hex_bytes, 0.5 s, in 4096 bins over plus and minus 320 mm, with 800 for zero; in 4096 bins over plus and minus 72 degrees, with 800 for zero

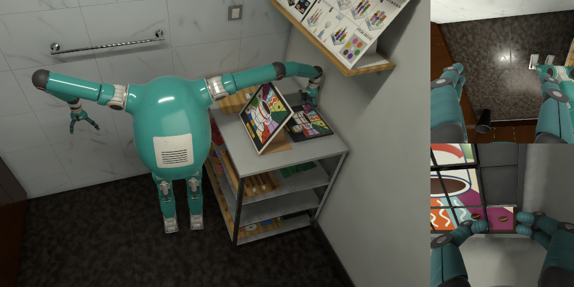R 579 1229 1500, 1 100 -6, -28 6 96, 43, tips 0 -31 130, 12 29 131, -12 29 131. L -763 1298 1356, 0 100 0, 99 0 15, 126, tips 0 75 145, 12 -74 147, -12 -74 147. Base. Camera 2109, 1 72 69, 100 -1 0

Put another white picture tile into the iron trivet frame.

8048007B98007FF7F29F08007FE7F9800800800800800800800800800800800800000800800800800800800800800800800800800
